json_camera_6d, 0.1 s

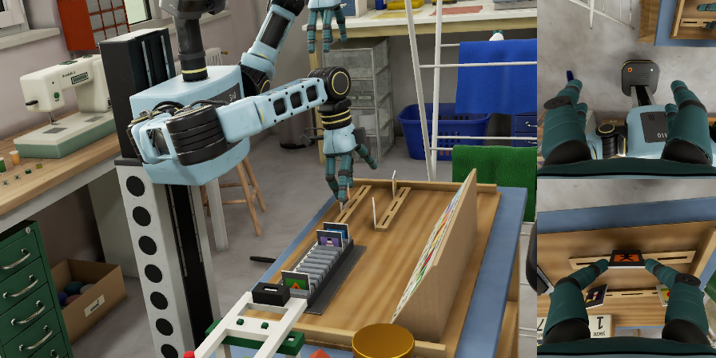R 173 16 1344, 24 93 27, 47 -36 81, 44, tips 19 -30 131, 19 30 132, -19 92 115, -19 -92 115. L 145 -332 1568, 12 93 35, -41 36 -84, 112, tips 19 66 131, 19 -66 131, -19 -66 131, -19 66 131. Base. Camera 560, -12 -93 -35
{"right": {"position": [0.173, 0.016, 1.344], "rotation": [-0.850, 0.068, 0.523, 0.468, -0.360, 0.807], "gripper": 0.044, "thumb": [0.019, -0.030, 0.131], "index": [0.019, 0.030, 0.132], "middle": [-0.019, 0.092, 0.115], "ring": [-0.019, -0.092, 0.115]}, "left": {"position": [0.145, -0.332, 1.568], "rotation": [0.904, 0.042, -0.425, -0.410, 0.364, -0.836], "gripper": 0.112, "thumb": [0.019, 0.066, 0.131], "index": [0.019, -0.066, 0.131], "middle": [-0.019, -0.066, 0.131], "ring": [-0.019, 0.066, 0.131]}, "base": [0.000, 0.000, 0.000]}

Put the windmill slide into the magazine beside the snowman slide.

{"right": {"position": [0.173, 0.016, 1.344], "rotation": [-0.850, 0.068, 0.523, 0.468, -0.360, 0.807], "gripper": 0.028, "thumb": [0.019, -0.025, 0.130], "index": [0.019, 0.024, 0.130], "middle": [-0.019, 0.091, 0.116], "ring": [-0.019, -0.091, 0.116]}, "left": {"position": [0.145, -0.332, 1.568], "rotation": [0.904, 0.041, -0.425, -0.410, 0.364, -0.836], "gripper": 0.112, "thumb": [0.019, 0.066, 0.131], "index": [0.019, -0.066, 0.131], "middle": [-0.019, -0.066, 0.131], "ring": [-0.019, 0.066, 0.131]}, "base": [0.000, 0.000, 0.000]}
